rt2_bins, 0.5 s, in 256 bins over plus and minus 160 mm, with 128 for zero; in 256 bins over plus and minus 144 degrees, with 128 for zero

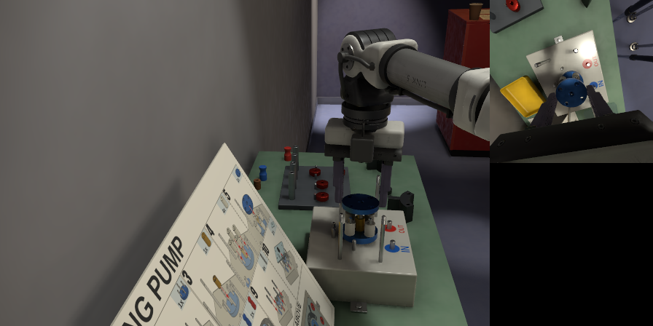R 608 15 984, 0 0 -100, -99 11 0, 57. Base. Camera 645 715 1348, 19 -90 -40, -98 -18 -5

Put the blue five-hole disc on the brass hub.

0 128 128 119 128 128 128 145 128 128 128
